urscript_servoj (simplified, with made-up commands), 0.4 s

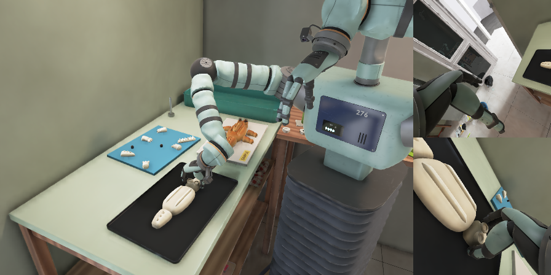R joints 97 63 -112 112 106 -108 173, 438 -317 877, -19 -7 -98, 34 -94 0, 43, tips 12 10 104, 18 66 106, 3 65 105. L joints 141 51 -90 96 130 -98 104, 467 26 1266, 0 0 -100, -100 0 0, 81, tips 13 10 103, 18 -89 104, 3 -90 105. Torso joints 244. Base. Camera 936 278 1474, -60 -65 -47, -74 67 2
right: servoj([1.6946, 1.0989, -1.9575, 1.9561, 1.8499, -1.8864, 3.0203])
right: rq_move(119)
right: set_thumb([0.012, 0.010, 0.104])
right: set_index([0.018, 0.066, 0.106])
right: set_middle([0.003, 0.065, 0.105])
left: servoj([2.4653, 0.8851, -1.5767, 1.6684, 2.2772, -1.7067, 1.8141])
left: rq_move(0)
left: set_thumb([0.013, 0.010, 0.103])
left: set_index([0.018, -0.089, 0.104])
left: set_middle([0.003, -0.090, 0.105])
set_torso([0.244])
set_base([0.000, 0.000, 0.0000])

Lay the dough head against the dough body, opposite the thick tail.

right: servoj([1.6991, 1.1024, -1.9576, 1.9598, 1.8541, -1.8882, 3.0193])
right: rq_move(81)
right: set_thumb([0.013, 0.006, 0.105])
right: set_index([0.018, 0.075, 0.105])
right: set_middle([0.003, 0.072, 0.105])
